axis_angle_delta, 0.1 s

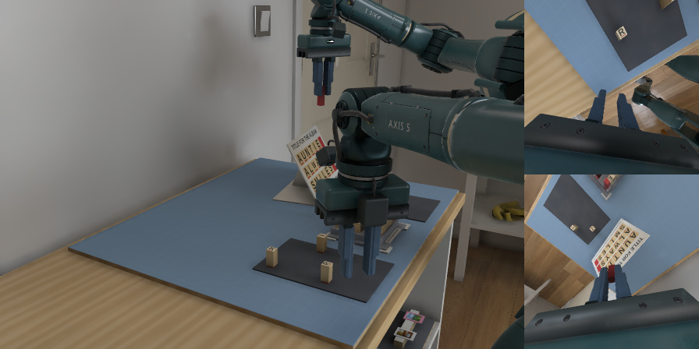R 301 -554 1052, 0 -1 -100, 97 26 0, 12. L 411 -46 894, 0 0 -100, -100 -1 0, 21. Base. Camera 650 515 1222, -18 -93 -31, -98 19 -1

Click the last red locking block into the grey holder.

right position: -1.1 4.4 -2.9; rotation: 0.02 0.02 1.00 26.4; gripper: 0.0
left position: 0.0 0.0 0.0; rotation: -0.91 -0.32 -0.24 0.1
base: 0.0 0.0 0.0
